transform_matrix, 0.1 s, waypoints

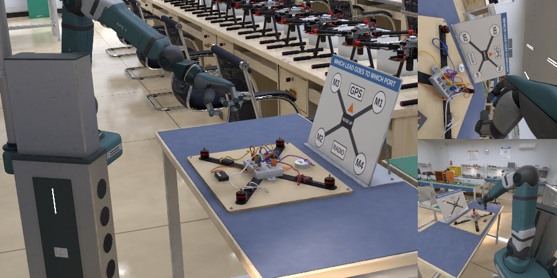R -55 -531 193, -51 -38 -77, 41 -89 17, 13, tips 17 27 106, 18 66 108, 7 44 74. Base. Camera -1808 -1079 705, 90 31 -30, 31 -95 -6
matrix: 0.752 0.414 -0.513 -0.055 0.232 -0.894 -0.383 -0.531 -0.617 0.169 -0.768 0.193; gripper: 0.013; thumb: 0.017 0.027 0.106; index: 0.018 0.066 0.108; middle: 0.007 0.044 0.074
base: 0.000 0.000 0.000

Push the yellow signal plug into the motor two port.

matrix: 0.753 0.407 -0.517 -0.060 0.226 -0.898 -0.377 -0.527 -0.617 0.167 -0.769 0.195; thumb: 0.018 0.027 0.106
